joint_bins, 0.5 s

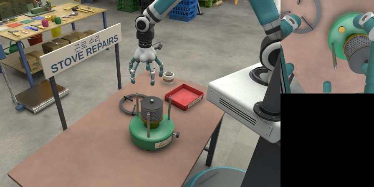R joints -33 27 108 1 45 -105, 488 280 931, 0 1 -100, -73 68 1, 132, tips 0 -74 147, 70 -23 147, 43 60 147, -43 60 147, -70 -23 147. Torso joints 678. Base. Camera -316 791 1476, 71 -42 -56, -52 -85 -2

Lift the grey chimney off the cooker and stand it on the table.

89 108 169 127 105 168 214 128 128 128 128 128 128 128 128 128 128 128 128 128 128 128 128 128 128 128
